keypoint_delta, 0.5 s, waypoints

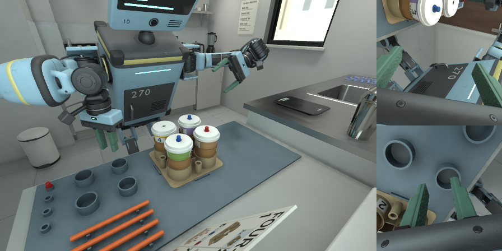R -246 309 431, 1 100 -1, -95 1 30, 32. L 140 170 715, -77 54 -35, -54 -84 -10, 97. Base. Camera 446, 0 48 88, 100 -1 0

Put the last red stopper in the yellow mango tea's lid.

R312560454499500499499500499 L500500500502504501497497500 B500500500
